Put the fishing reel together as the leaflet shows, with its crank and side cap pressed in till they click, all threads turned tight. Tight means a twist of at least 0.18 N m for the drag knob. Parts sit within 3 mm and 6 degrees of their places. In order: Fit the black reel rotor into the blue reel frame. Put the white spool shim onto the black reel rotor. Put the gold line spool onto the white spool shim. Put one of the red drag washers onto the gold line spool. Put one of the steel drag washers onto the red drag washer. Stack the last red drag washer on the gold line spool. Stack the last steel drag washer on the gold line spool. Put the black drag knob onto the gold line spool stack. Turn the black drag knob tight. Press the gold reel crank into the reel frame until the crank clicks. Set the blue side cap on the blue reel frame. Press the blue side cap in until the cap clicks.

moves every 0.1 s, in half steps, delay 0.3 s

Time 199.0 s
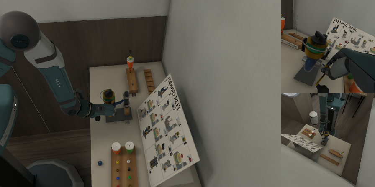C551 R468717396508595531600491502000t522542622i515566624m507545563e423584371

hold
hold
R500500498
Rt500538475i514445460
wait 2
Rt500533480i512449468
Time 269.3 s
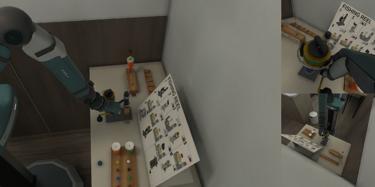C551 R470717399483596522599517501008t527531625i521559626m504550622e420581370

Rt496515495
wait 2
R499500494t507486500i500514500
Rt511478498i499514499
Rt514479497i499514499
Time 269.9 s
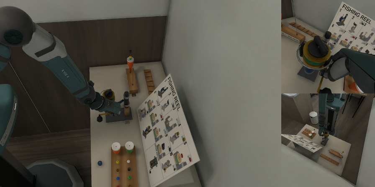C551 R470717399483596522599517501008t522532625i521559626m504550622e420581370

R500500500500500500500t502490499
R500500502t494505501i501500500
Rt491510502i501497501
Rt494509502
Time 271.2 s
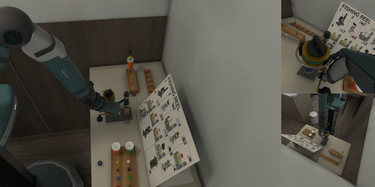C551 R470717398483596522598517501022t524523625i521570626m504550622e419580370

hold
hold
hold
R503494484500504500500t491499500i494501500m501489474
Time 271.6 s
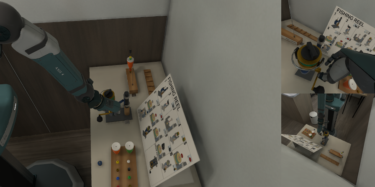C551 R471710395484596522599517499022t524523625i521570626m504550622e416576367

R503488470502508500500m502492454
R496492457505516497500
R487504445510524490500
R478524431518534481500m500502496
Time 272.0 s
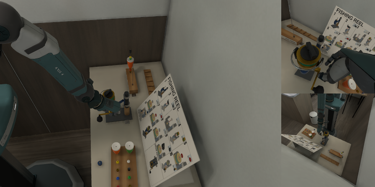C551 R471710394484596522599517498020t522523625i520571626m505545616e416575366

R470538419525542474500m500501499
R464546414528546470500m500501499
R461548414530548469500
R459548411530548469500m500501499
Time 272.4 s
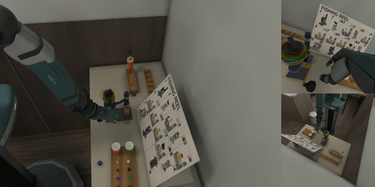C551 R469710385493595530598512485020t515522625i515571626m506542576e417575361

R459544409530548471500m500501499
R457542409532548471500
R457540411532548471500
R460538418529544473500
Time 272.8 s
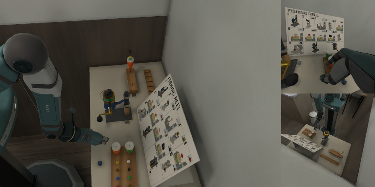C551 R462720365531582548586497449020t515522625i515571626m506543575e433592354

R466534429525538476500
R477526449520528481500
R489520470512516488500
R504520491
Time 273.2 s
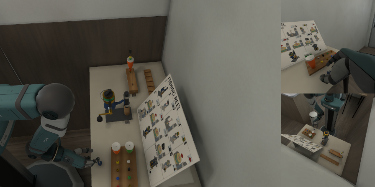C551 R454728347563561548563497422021t515522625i515571626m506544574e445622339

R513518504500498498500
R511512506500498500500
hold
hold
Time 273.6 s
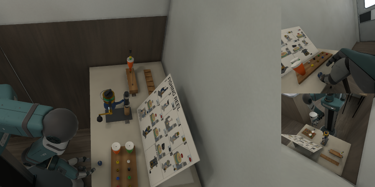C551 R452732340574550545552500414021t515522625i515571626m506544574e445636332

hold
R508504503500498500500
R517510509500496500500
R522518512500494500500
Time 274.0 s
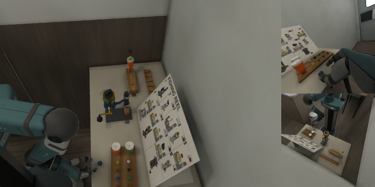C551 R453734341574550545552500415021t515522625i515571626m506544574e446636332

R524522514500494500500
R520522512
R513518508500496502500
R505510505
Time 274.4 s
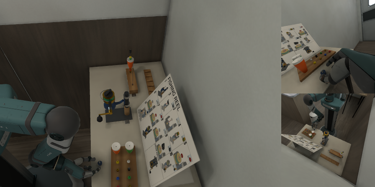C551 R457737343573549547555500416021t515522625i515571626m506544574e446637334

R502502500
R500500500500500500500
hold
R500500500t500505500i500494500
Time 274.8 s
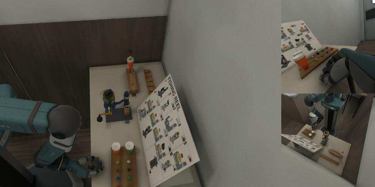C551 R459740344571550549557500418020t516522625i515571626m506544574e446638337

hold
Rt500505500i500494500
Rt499505500i500494500
Rt499505500i500494500
Rt499505500i500493500
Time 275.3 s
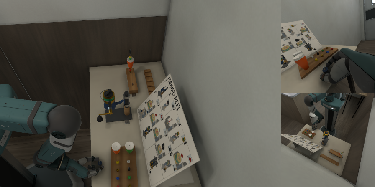C551 R459740344571550549557500418015t516525625i515567626m506544574e446638337

Rt499502500
Rt501514496i503485495m500500498
Rt502528489i505473487m500500497
Rt503533485i506469483m500500497
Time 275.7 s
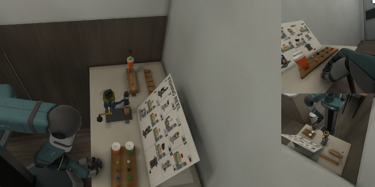C551 R459740344571550549557500418009t516529625i515562626m506544574e446638337

Rt502526490i503476489m500500497
Rt502517494i502483493m500500497
Rm500500497
Rm500500497
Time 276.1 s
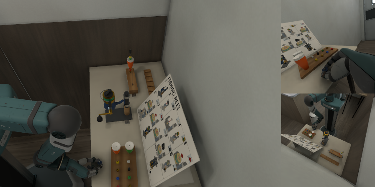C551 R459740344571550549557500418005t516532624i517559626m506544572e446638337

Rm500500497
R500498500
R500484500m500500497
R500470502502500498500
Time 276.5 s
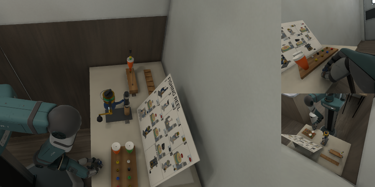C551 R459740344571550549557500418006t516531624i516560626m506544568e446638337

R493472515509500497500
R486478534519498495500m500501498
R478486565536494494500
R471490592550490493500
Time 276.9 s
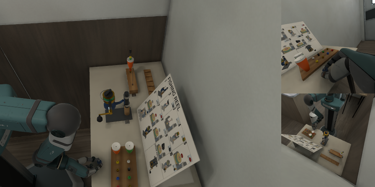C551 R459736345572550549557500418006t516531624i516560625m507544565e446635337

R471488607560488496500
R473486615563484501500t503519494i503481493
R479482618564482505500t503522492i503478491
R486480622565482510500t503518494i503481493
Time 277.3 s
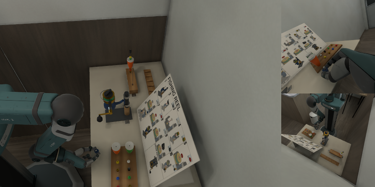C551 R455732358571533562560518422006t516531624i516560625m507545563e447638349

R496480623565482514500t502522492i504478491
R506480623562482517500t503526490i505474488
R517480623561486521500t503529488i505471486
R527480621563488523500t504532485i507468483
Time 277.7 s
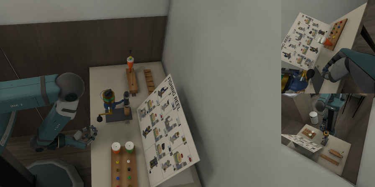C551 R450727384561500579567553448006t516531624i515560625m507545563e442639375

R537484614559492523500t504536483i507465481
R543490599553494522500t504535483i507465480
R543494569542498518500
R536498535527502511500
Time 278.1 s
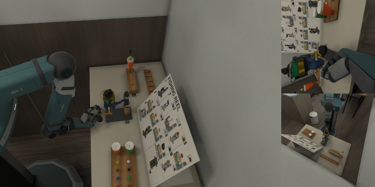C551 R453722411555470578561579488005t516532624i516560625m507545563e432634394

R528500503511504504500
R519500485504506503500t503529487i506470485m500500499
R509500485t502522492i504477490m500501498
R503500492498502500500t501515495i503483493
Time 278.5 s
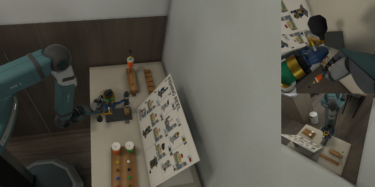C551 R462719426558453567551585515005t516532624i516560625m507545563e428633400

Rm499500500
Rt504516495i498482493m500499501
hold
R501500494i502483494
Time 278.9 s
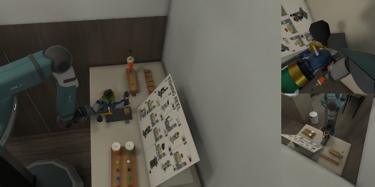C551 R465719424560453564550585515006t515532624i521560626m507546561e429633398

R502502490500502500500
R502502490
R501500494
R501500494500502500500
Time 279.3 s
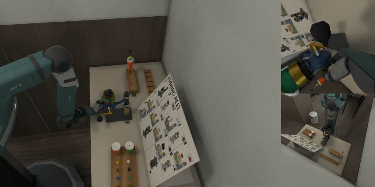C551 R465719423561453564551585514006t517531624i516560625m507545562e429633398

hold
R501500496
R501500494
R501500492
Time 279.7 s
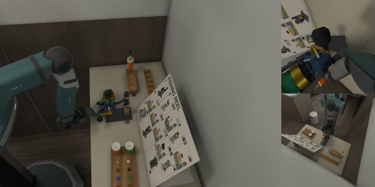C551 R465720422561453564551585514006t517531624i516560625m507545562e430633397

R501500492500502500500t501517495
R502500490
R502500490500502500500
Rt502519494i504481493
